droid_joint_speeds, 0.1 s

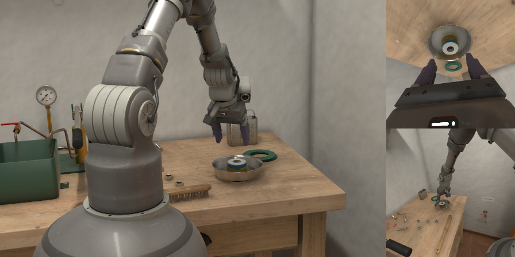R joints -9 43 1 102 -4 12 3, 610 101 129, 39 7 -92, -18 98 0, 72. Torso joints 239. Camera -741 -690 609, 79 54 -27, 56 -83 -4

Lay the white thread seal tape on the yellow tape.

[0.01, -0.13, 0.01, 0.07, 0.01, 0.06, 0.00, 0.23, 0.000]
